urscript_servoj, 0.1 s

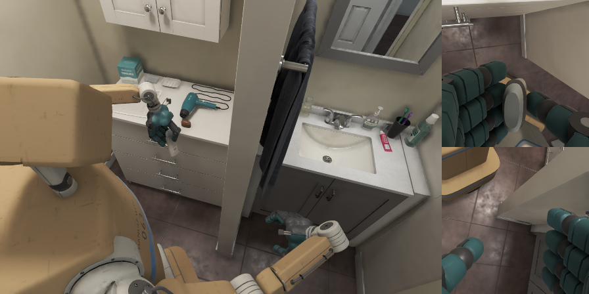R joints 37 14 61 45 -104 -51, 557 -162 932, -17 48 -86, 54 78 32, 78, tips 0 -55 181, 43 49 184, 14 49 184, -14 49 184, -43 49 184. L joints -15 69 106 -103 69 -41, 360 489 963, 17 -21 -96, 64 -72 28, 20, tips 0 25 180, 43 -21 184, 14 -21 184, -14 -21 184, -43 -21 184. Torso joints 666. Camera 139 -339 1916, 34 53 -78, 87 -49 5
servoj([0.6433, 0.2518, 1.0567, 0.7901, -1.8112, -0.8829]) # right
rq_move(128) # right
set_thumb([0.000, -0.055, 0.181]) # right
set_index([0.043, 0.049, 0.184]) # right
set_middle([0.014, 0.049, 0.184]) # right
set_ring([-0.014, 0.049, 0.184]) # right
set_little([-0.043, 0.049, 0.184]) # right
servoj([-0.2653, 1.2047, 1.8444, -1.7892, 1.2057, -0.7206]) # left
rq_move(222) # left
set_thumb([0.000, 0.025, 0.180]) # left
set_index([0.043, -0.021, 0.184]) # left
set_middle([0.014, -0.021, 0.184]) # left
set_ring([-0.014, -0.021, 0.184]) # left
set_little([-0.043, -0.021, 0.184]) # left
set_torso([0.666])

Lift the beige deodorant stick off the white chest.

servoj([0.5659, 0.2406, 1.0821, 0.8540, -1.7844, -0.8127]) # right
rq_move(134) # right
set_thumb([0.000, -0.054, 0.181]) # right
set_index([0.043, 0.047, 0.184]) # right
set_middle([0.014, 0.047, 0.184]) # right
set_ring([-0.014, 0.047, 0.184]) # right
set_little([-0.043, 0.047, 0.184]) # right
servoj([-0.2447, 1.0884, 1.8756, -1.8034, 1.2873, -0.5929]) # left
rq_move(247) # left
set_thumb([0.000, 0.002, 0.170]) # left
set_index([0.043, -0.009, 0.180]) # left
set_middle([0.014, -0.009, 0.180]) # left
set_ring([-0.014, -0.009, 0.180]) # left
set_little([-0.043, -0.009, 0.180]) # left
